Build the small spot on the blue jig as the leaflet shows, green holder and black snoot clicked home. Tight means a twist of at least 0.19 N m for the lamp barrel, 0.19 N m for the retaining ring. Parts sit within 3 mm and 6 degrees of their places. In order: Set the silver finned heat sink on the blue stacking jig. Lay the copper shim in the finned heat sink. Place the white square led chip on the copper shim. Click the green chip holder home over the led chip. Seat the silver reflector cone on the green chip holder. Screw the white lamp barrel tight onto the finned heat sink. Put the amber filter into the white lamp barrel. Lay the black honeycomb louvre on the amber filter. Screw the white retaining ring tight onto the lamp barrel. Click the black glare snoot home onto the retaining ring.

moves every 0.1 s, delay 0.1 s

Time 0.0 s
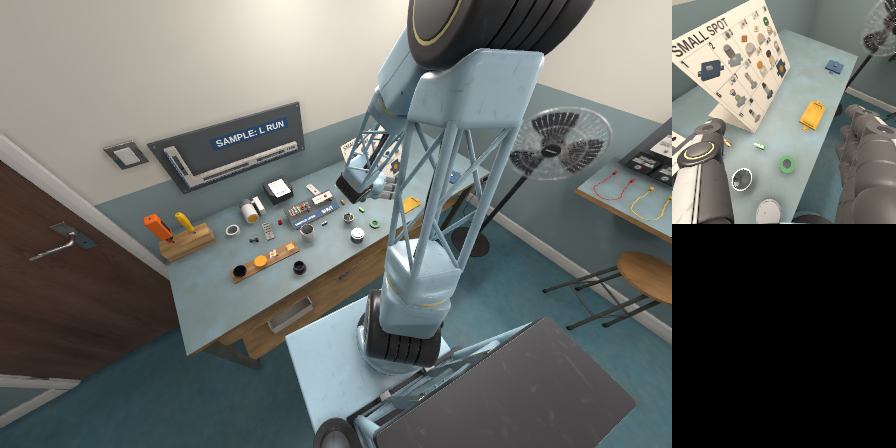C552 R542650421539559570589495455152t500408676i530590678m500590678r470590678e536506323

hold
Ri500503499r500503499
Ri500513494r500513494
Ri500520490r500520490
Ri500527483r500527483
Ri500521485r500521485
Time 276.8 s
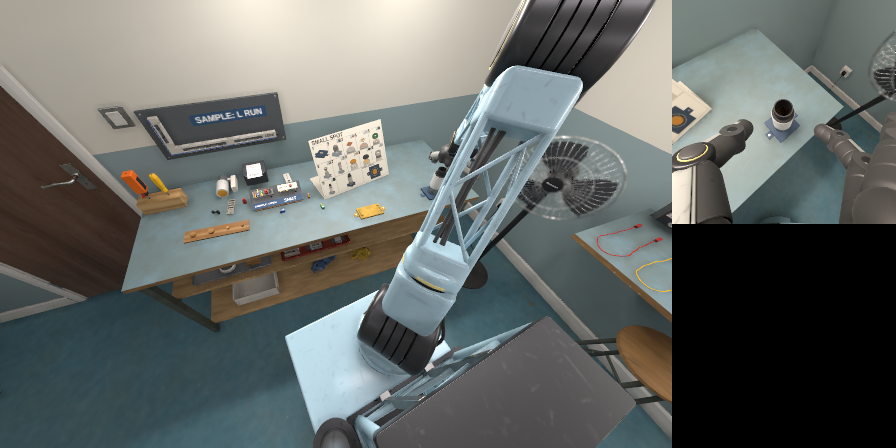C552 R624652455528574561591500458083t500445676i530625657m500552678r470624657e569519339

done
